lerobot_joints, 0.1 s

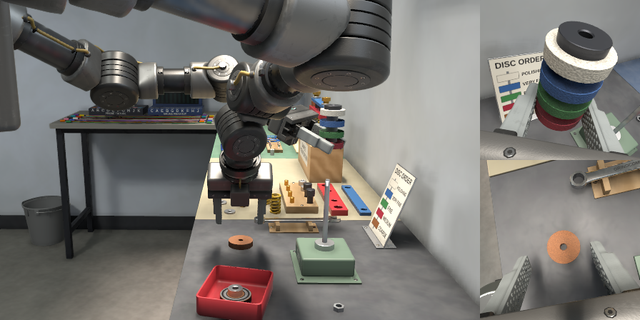R joints 77 9 -107 92 -42 -23 -76, 523 59 66, 26 43 -87, 86 -51 0, 66. L joints 58 18 -51 61 -45 8 -139, 716 26 190, 37 -85 -38, -92 -40 0, 46. Torso joints 712. Base. Camera 69 -689 384, 50 83 -23, 86 -52 1
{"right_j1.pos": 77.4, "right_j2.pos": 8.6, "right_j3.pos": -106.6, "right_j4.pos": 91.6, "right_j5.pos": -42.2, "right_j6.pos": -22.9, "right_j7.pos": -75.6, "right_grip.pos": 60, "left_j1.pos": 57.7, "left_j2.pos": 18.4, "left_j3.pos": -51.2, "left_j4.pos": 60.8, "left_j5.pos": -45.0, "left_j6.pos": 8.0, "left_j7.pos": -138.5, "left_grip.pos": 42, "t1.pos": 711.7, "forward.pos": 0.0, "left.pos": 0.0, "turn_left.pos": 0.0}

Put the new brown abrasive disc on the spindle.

{"right_j1.pos": 76.9, "right_j2.pos": 5.9, "right_j3.pos": -105.8, "right_j4.pos": 88.1, "right_j5.pos": -43.1, "right_j6.pos": -23.9, "right_j7.pos": -72.7, "right_grip.pos": 60, "left_j1.pos": 57.7, "left_j2.pos": 18.4, "left_j3.pos": -51.2, "left_j4.pos": 61.0, "left_j5.pos": -45.0, "left_j6.pos": 7.9, "left_j7.pos": -138.5, "left_grip.pos": 33, "t1.pos": 711.8, "forward.pos": 0.0, "left.pos": 0.0, "turn_left.pos": 0.0}
